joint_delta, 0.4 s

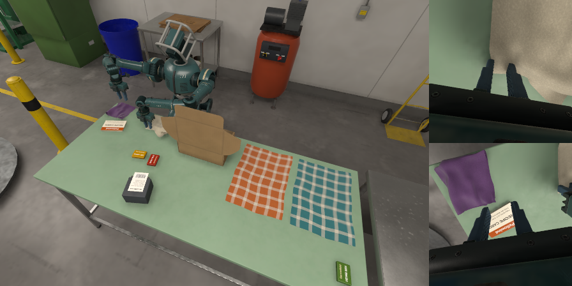R joints 121 56 -97 106 -67 103 52, 408 -256 985, 0 1 -100, 1 100 1, 36. L joints 93 3 -90 78 93 -91 -105, 458 -60 834, 1 1 -100, 1 100 1, 23. Torso joints 245. Base. Camera 1314 737 1857, -64 -23 -74, -36 93 2

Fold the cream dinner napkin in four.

R500500500499500500500500 L498500499500498501500494 B500500500
